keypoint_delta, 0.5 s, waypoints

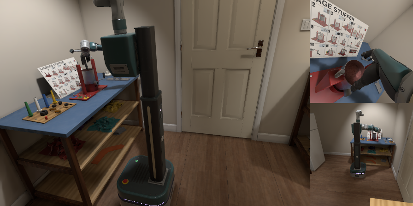R -622 353 1573, -6 99 15, -49 -16 86, 96, tips 15 -12 123, 24 106 124, 6 107 125, -10 40 67, -22 39 64. Base. Camera 1349, -3 43 90, 100 7 0

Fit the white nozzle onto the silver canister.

R489485471502495522494504472t500515501i500485501m500485500r500500499l501500496 B500500500
